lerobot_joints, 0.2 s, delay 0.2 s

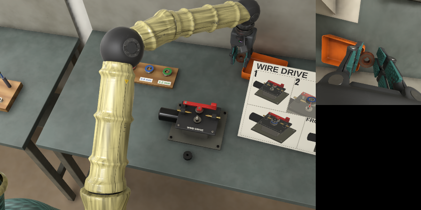R joints 127 10 -56 75 39 -69 -34, 707 -741 990, -2 0 -100, 49 87 -1, 36. Torso joints 529. Base. Camera -187 -439 2084, 56 2 -83, -10 -99 -10
{"j1.pos": 127.4, "j2.pos": 9.9, "j3.pos": -56.2, "j4.pos": 75.2, "j5.pos": 39.1, "j6.pos": -69.4, "j7.pos": -33.8, "grip.pos": 32, "t1.pos": 529.1, "forward.pos": 0.0, "left.pos": 0.0, "turn_left.pos": 0.0}

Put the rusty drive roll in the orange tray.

{"j1.pos": 121.9, "j2.pos": 19.2, "j3.pos": -56.7, "j4.pos": 61.5, "j5.pos": 39.5, "j6.pos": -72.4, "j7.pos": -31.2, "grip.pos": 24, "t1.pos": 528.7, "forward.pos": 0.0, "left.pos": 0.0, "turn_left.pos": 0.0}
